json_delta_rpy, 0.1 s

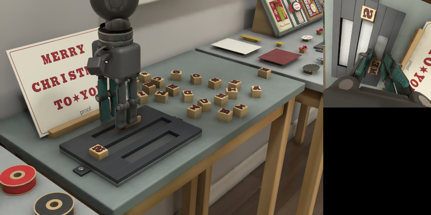R 598 266 809, -1 0 -100, 91 41 -1, 33. Camera -105 499 1195, 81 -38 -45, -41 -91 2

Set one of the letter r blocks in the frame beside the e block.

{"arm": {"position": {"x": 2.0, "y": -8.1, "z": 3.1}, "rotation": {"roll": 0.0, "pitch": 0.0, "yaw": 2.2}, "grip": 0.28}}
